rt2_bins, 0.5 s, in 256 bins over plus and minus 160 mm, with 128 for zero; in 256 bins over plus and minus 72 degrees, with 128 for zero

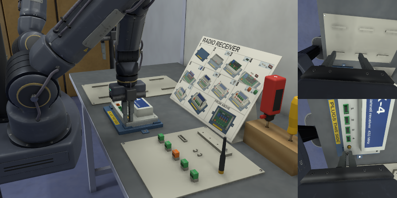R 333 -62 43, 0 0 -100, 100 0 0, 8. L 393 326 166, 0 0 -100, 100 -1 0, 72. Base. Camera 82 -869 443, 35 86 -37, 93 -37 0

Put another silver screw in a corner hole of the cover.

0 128 128 127 128 128 128 202 128 128 128 128 128 128 88 128 128 128
